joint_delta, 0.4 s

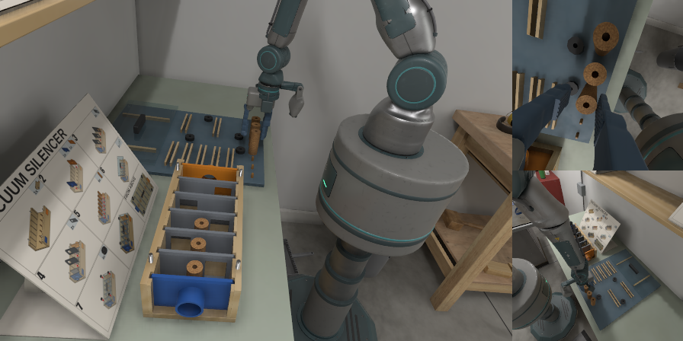R joints 20 35 135 0 10 -117, 381 -128 86, 0 0 -100, -99 -12 0, 44. Torso joints 320. Base. Camera 353 820 621, 2 -81 -58, -98 -12 14

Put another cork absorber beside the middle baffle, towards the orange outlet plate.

R498513496500490501500 B500500500
